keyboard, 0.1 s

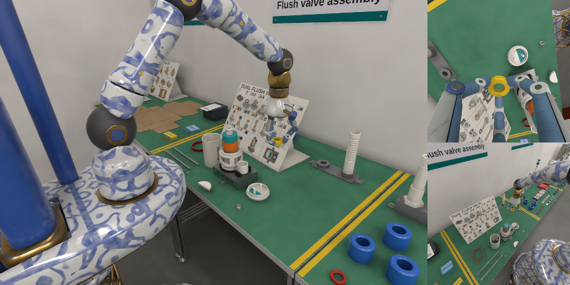R 182 396 777, 0 100 1, -96 0 28, 32, tips 0 -24 146, 20 12 146, -20 13 146. Base. Camera 593, -4 45 89, 100 8 0

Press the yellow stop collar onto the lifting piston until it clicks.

> a22 r8 w14 q2 x15
